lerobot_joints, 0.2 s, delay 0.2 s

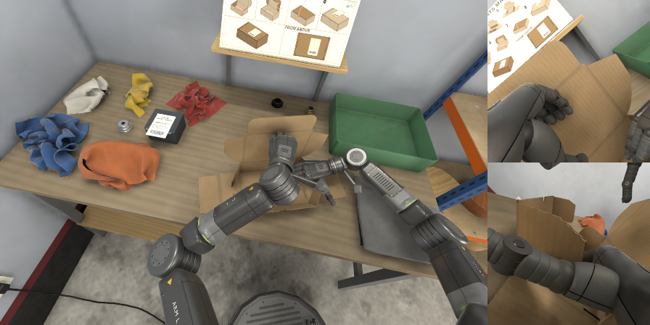R joints 64 32 -56 66 119 -67 -79, 564 -94 -5, 3 44 -90, -1 90 44, 83, tips 122 2 30, 22 105 124, 3 95 126, -12 87 121, -29 104 102. L joints 71 21 -54 108 23 -74 45, 587 -10 178, 43 -18 -88, -82 34 -47, 57, tips 15 -11 124, 21 -83 125, 4 -82 125, -12 -83 122, -27 -85 109. Torso joints 196. Base. Camera 211 214 734, 54 -14 -83, -16 -99 6
{"right_j1.pos": 64.1, "right_j2.pos": 32.4, "right_j3.pos": -56.5, "right_j4.pos": 66.0, "right_j5.pos": 119.2, "right_j6.pos": -66.7, "right_j7.pos": -79.4, "right_grip.pos": 86, "right_thumb_x.pos": 121.9, "right_thumb_y.pos": 2.0, "right_thumb_z.pos": 30.0, "right_index_x.pos": 21.5, "right_index_y.pos": 105.3, "right_index_z.pos": 124.3, "right_middle_x.pos": 2.6, "right_middle_y.pos": 94.5, "right_middle_z.pos": 126.2, "right_ring_x.pos": -12.5, "right_ring_y.pos": 87.4, "right_ring_z.pos": 121.4, "right_little_x.pos": -29.2, "right_little_y.pos": 104.3, "right_little_z.pos": 102.0, "left_j1.pos": 71.0, "left_j2.pos": 20.9, "left_j3.pos": -54.5, "left_j4.pos": 108.4, "left_j5.pos": 23.1, "left_j6.pos": -74.3, "left_j7.pos": 45.1, "left_grip.pos": 59, "left_thumb_x.pos": 14.8, "left_thumb_y.pos": -10.7, "left_thumb_z.pos": 124.3, "left_index_x.pos": 21.1, "left_index_y.pos": -82.7, "left_index_z.pos": 125.4, "left_middle_x.pos": 3.8, "left_middle_y.pos": -82.4, "left_middle_z.pos": 125.2, "left_ring_x.pos": -12.5, "left_ring_y.pos": -82.8, "left_ring_z.pos": 122.0, "left_little_x.pos": -27.4, "left_little_y.pos": -85.2, "left_little_z.pos": 108.9, "t1.pos": 196.1, "forward.pos": 0.0, "left.pos": 0.0, "turn_left.pos": 0.0}

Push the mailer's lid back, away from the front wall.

{"right_j1.pos": 63.2, "right_j2.pos": 31.8, "right_j3.pos": -56.8, "right_j4.pos": 64.6, "right_j5.pos": 119.1, "right_j6.pos": -66.7, "right_j7.pos": -79.6, "right_grip.pos": 86, "right_thumb_x.pos": 121.9, "right_thumb_y.pos": 1.0, "right_thumb_z.pos": 31.0, "right_index_x.pos": 22.2, "right_index_y.pos": 107.5, "right_index_z.pos": 122.9, "right_middle_x.pos": 4.6, "right_middle_y.pos": 91.0, "right_middle_z.pos": 124.9, "right_ring_x.pos": -12.5, "right_ring_y.pos": 87.2, "right_ring_z.pos": 121.4, "right_little_x.pos": -27.9, "right_little_y.pos": 104.0, "right_little_z.pos": 102.7, "left_j1.pos": 72.9, "left_j2.pos": 18.5, "left_j3.pos": -53.9, "left_j4.pos": 97.1, "left_j5.pos": 24.9, "left_j6.pos": -67.1, "left_j7.pos": 40.3, "left_grip.pos": 60, "left_thumb_x.pos": 15.0, "left_thumb_y.pos": -11.0, "left_thumb_z.pos": 124.3, "left_index_x.pos": 21.1, "left_index_y.pos": -82.9, "left_index_z.pos": 125.4, "left_middle_x.pos": 3.8, "left_middle_y.pos": -82.6, "left_middle_z.pos": 125.2, "left_ring_x.pos": -12.5, "left_ring_y.pos": -83.9, "left_ring_z.pos": 121.0, "left_little_x.pos": -27.4, "left_little_y.pos": -85.2, "left_little_z.pos": 108.9, "t1.pos": 195.6, "forward.pos": 0.2, "left.pos": -0.1, "turn_left.pos": 0.0}
